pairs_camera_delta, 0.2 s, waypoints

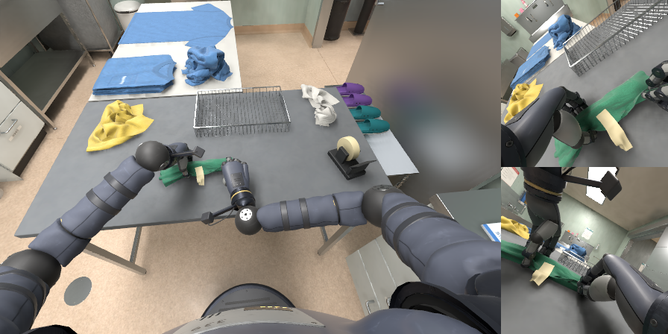R -84 7 698, -28 -15 95, -11 -98 -19, 0, tips 14 40 126, 21 50 125, 4 51 125, -13 47 122, -27 49 109. L -211 0 715, 7 57 82, 10 81 -58, 42, tips 15 -15 125, 21 -73 125, 4 -71 125, -13 -70 123, -28 -68 109. Base. Head -6 54. Camera 1438, 0 -58 -81

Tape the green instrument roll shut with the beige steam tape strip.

R: position x=+0 y=-3 z=+3 rotation rx=+0.5 ry=-0.4 rz=+0.3 thumb thumb_x=+3 thumb_y=+14 thumb_z=-4 index index_x=-1 index_y=-7 index_z=-2 middle middle_x=+0 middle_y=-3 middle_z=-1 little little_x=-1 little_y=+0 little_z=+0 | L: position x=+0 y=-3 z=+3 rotation rx=-0.3 ry=-0.3 rz=-0.5 grip=-15 thumb thumb_x=+0 thumb_y=-8 thumb_z=-1 index index_x=+0 index_y=+3 index_z=-1 middle middle_x=+0 middle_y=+1 middle_z=+0 ring ring_x=+0 ring_y=+3 ring_z=-1 little little_x=+0 little_y=+0 little_z=+0 | base forward=+0 left=+0 turn_left=+0.0 | head pan=-0.2 tilt=+0.0
